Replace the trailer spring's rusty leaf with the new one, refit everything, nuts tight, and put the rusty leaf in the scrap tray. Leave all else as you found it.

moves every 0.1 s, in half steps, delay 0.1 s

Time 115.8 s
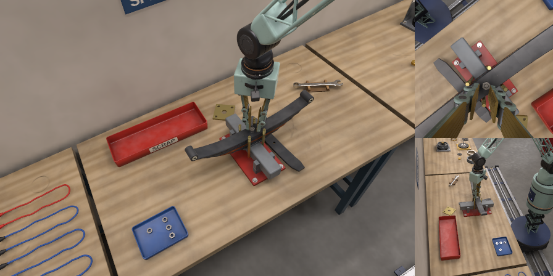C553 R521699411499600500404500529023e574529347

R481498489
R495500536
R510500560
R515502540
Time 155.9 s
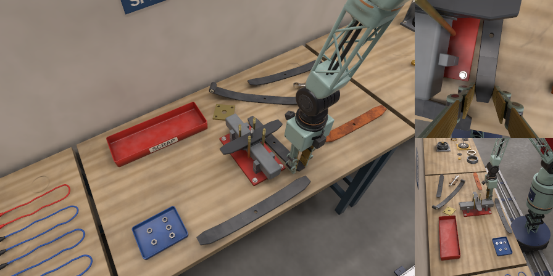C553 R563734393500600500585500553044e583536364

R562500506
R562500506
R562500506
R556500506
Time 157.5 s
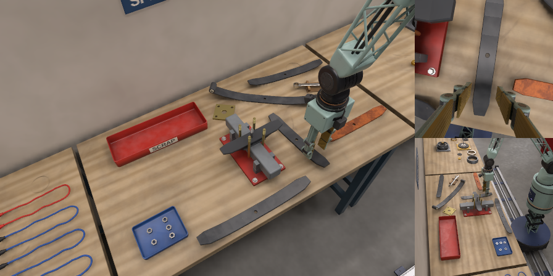C553 R575727410500600499584500554061e594535368

R454494570
R469496550
R485498524
R495500507
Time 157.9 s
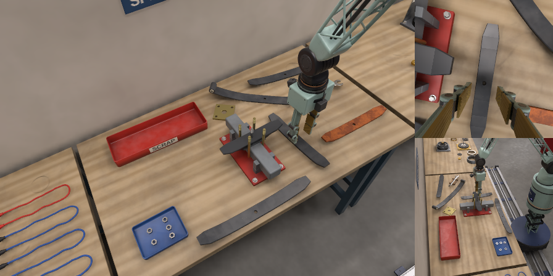C553 R566725423501600498584500554061e591539371

hold
hold
R500522500
R498542502
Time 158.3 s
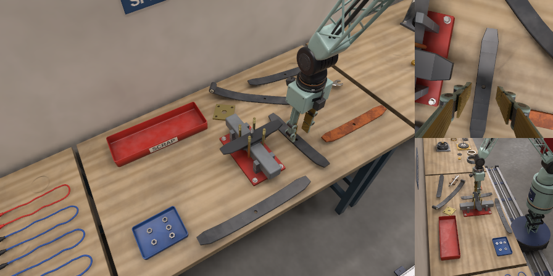C553 R566726423500600500584500554061e591539372

R498548502
R500534500
R500518500
R500510500502500500460
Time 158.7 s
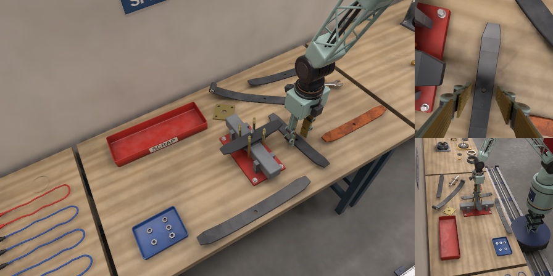C553 R566734423500600500584500554061e589544376

R500504498500500500460
R500502500500500500460
hold
R500502498500500500490
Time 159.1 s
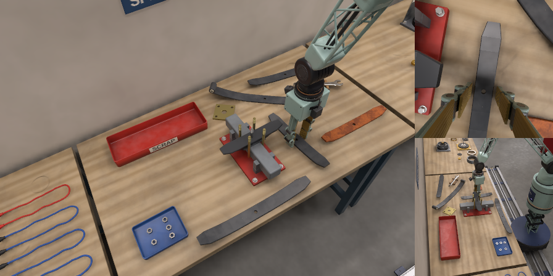C553 R566735423500600500584500554045e588545376

R500502500500500500490
R500502500500500500490
R500502500500500500490
hold
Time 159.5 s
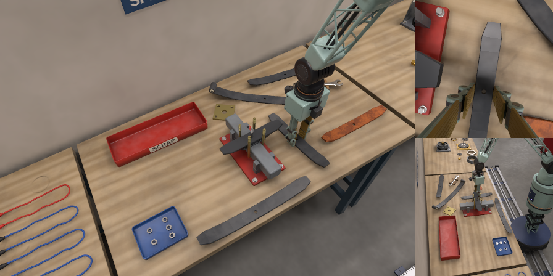C553 R566735423500600500584500554044e588545376

hold
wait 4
R500492500
R500480500
R500460500
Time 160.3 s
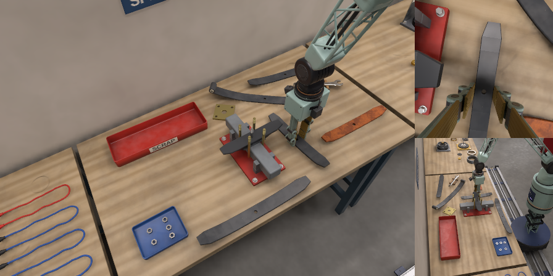C553 R566734423500600500584500554044e589544376

R500444500
R500432500
R500432500
R500434502
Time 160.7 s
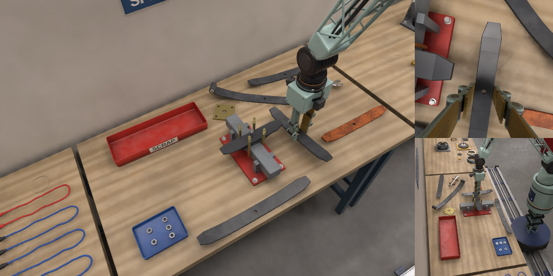C553 R566722423500600500584500554044e592536368

R500438500
R500438500
R498438500
R494438499500494500500
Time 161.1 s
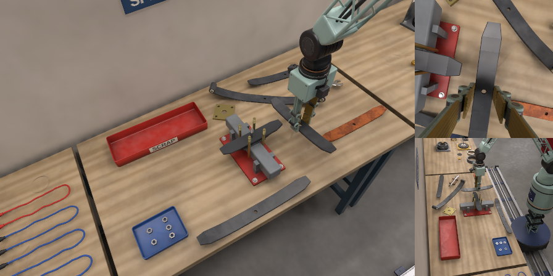C553 R566709423500600500584500554044e596529361

R484436496500486500500
R461430489500464500500
R438426483500444500500
R422436479500430500500
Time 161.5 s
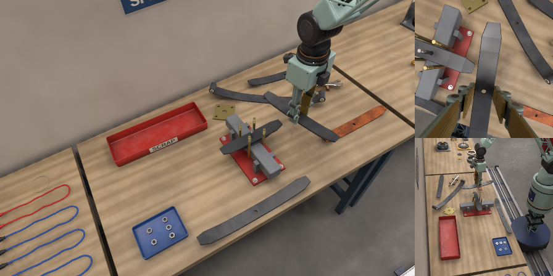C553 R558695421501600500567500574044e596523352

R416452478502426502500
R414472476500424502500
R414482476500424502500
R414492478500424502500
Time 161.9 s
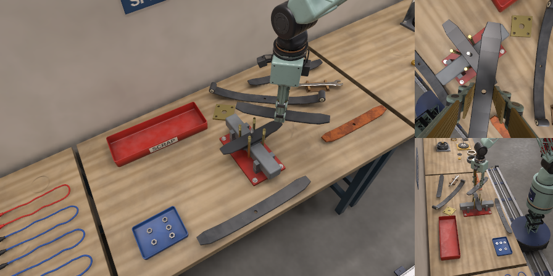C553 R540688416501600500515499599044e588522345

R416494477499424504500
R418498477499426504500
R426504480500434502500
R451518487500458502500
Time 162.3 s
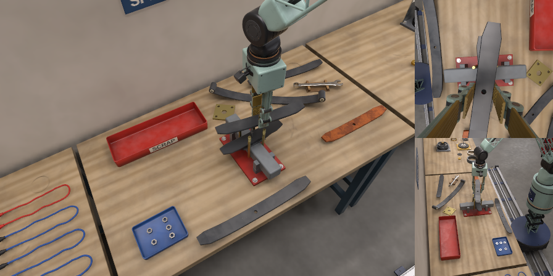C553 R522688411501600500460500592044e578525344

R480526495500484502500
R498518498499496504500
hold
hold
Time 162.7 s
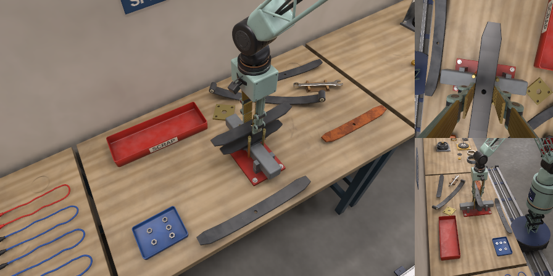C553 R520693411500600500452500588044e576528345

hold
R498504500
R498512500
R498518502
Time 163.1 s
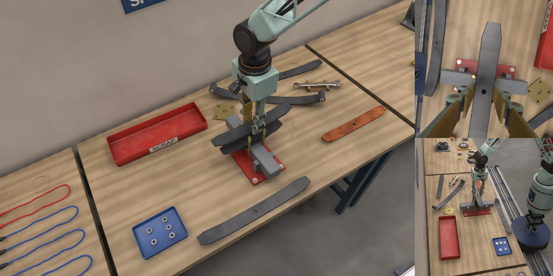C553 R520695411500600500453500588044e575528346

R500518500
R500522500
R500528502
R500534500
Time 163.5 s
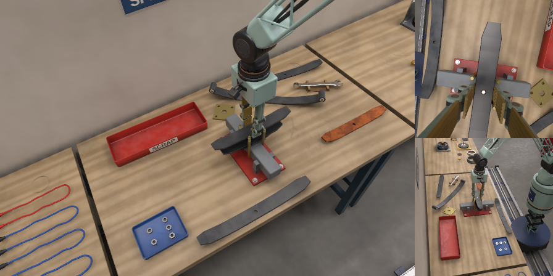C553 R520701411500600500453500588044e573531348

R500532500
R500530500
R500518500
R500506500
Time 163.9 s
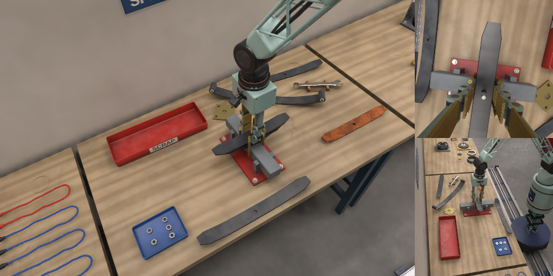C553 R520707411500600500453500588044e570534351

hold
hold
R500502500500500500513
hold
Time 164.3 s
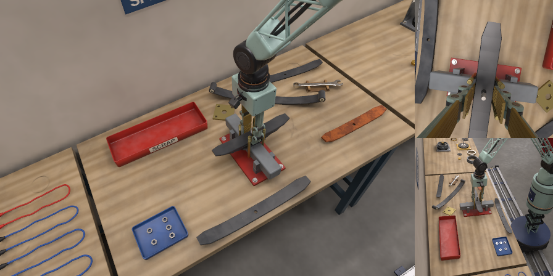C553 R520708411500600500453500588044e570534352

hold
hold
hold
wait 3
R500472500
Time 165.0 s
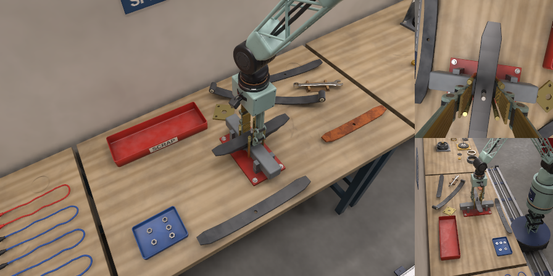C553 R520708411500600500453500588057e570535352

R500444500
R502416502
R505410511498502500504
R517432535
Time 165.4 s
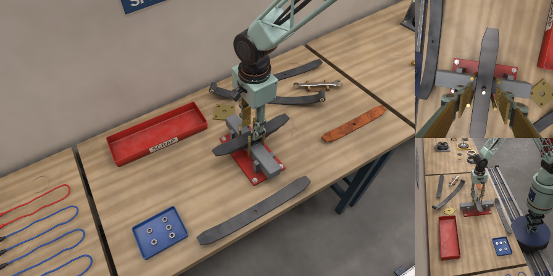C553 R520695411500600501453499588057e576527345

R530464563498502500500
R542494593498504500500
R550506610500506498500
R553522618500506498500
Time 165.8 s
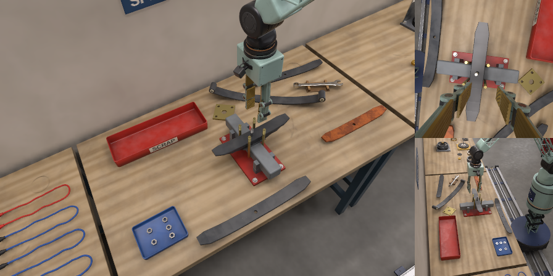C553 R527688426500600499455500589061e581530354

R553536618502506500500
R553546614504506501500
R553548612504506499500
R551550612504506499500
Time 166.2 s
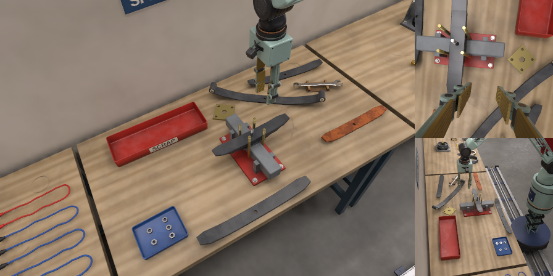C553 R538695450500600498459502591061e585542372

R551550612
R551550612506504501500
R551552612506506499500
R553552612506506499500
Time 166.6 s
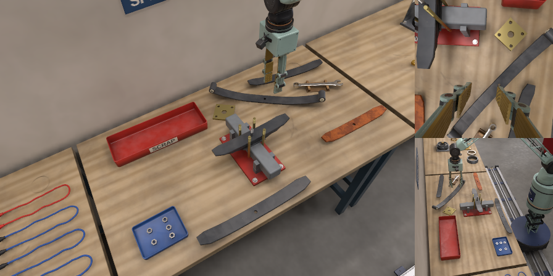C553 R549705474500600498462502592061e589557389

R551552612506506501500
R551550612506506501500
R551550612506506499500
R550550610506504499500
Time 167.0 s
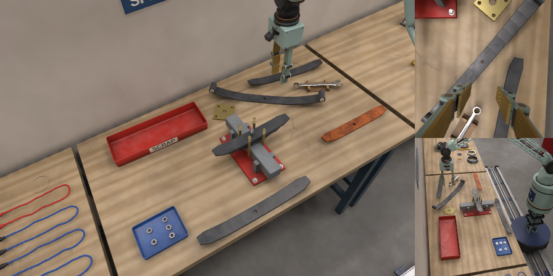C553 R560715498500600497466503594061e594576405

R546548603506504501500
R537538582506504501500
R525528556
R512514528
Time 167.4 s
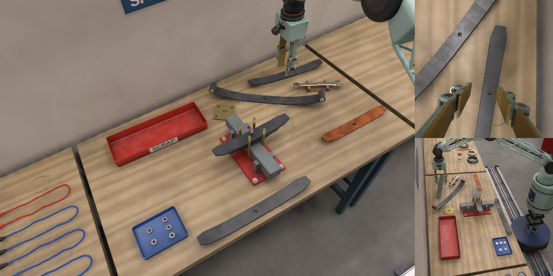C553 R568723516500600497468503595061e598592414

R503506510506502499500
hold
R498500500
R500504502
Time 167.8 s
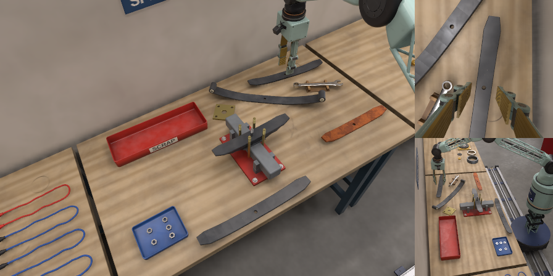C553 R570725519500600499469501595061e599595415

R500522502
R502542502
R502546500
R502534500
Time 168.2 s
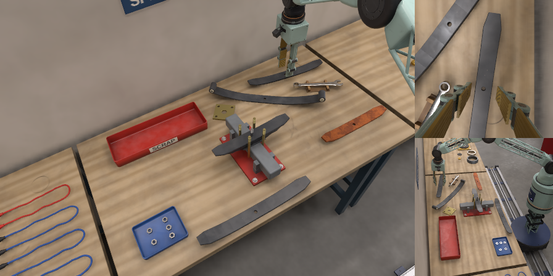C553 R570731520500600499469501595061e599598417

R500518500
R500512500502500500460
R500504500502500500460
R500500500500500500460
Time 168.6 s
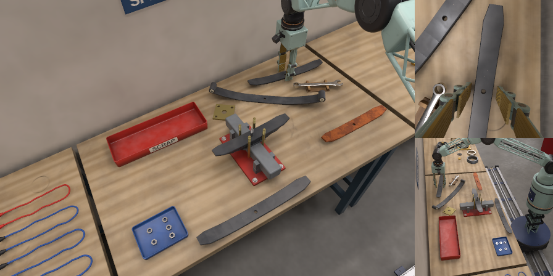C553 R570735520500600500469500595061e599599417

hold
R500502500500500500460
R500502500500500500490
R500502500500500500490
